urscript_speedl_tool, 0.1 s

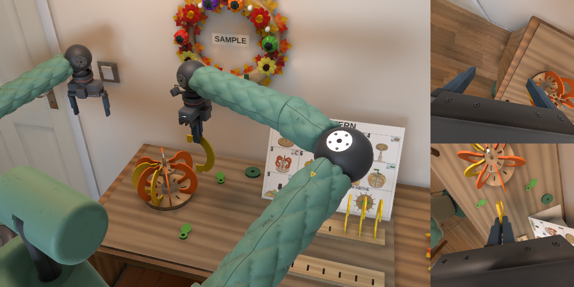R -88 727 1084, 0 100 -1, 51 1 86, 4. L -481 758 1327, 0 100 0, 99 0 -17, 110. Camera 1022, -3 57 82, 100 5 0

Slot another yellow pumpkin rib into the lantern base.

speedl(in_tool([0.187, -0.069, -0.031, 0.01, -0.02, 0.64]), a=5) # right
rq_move(254) # right
speedl(in_tool([0.000, 0.001, 0.000, 0.00, 0.00, 0.00]), a=5) # left
rq_move(0) # left
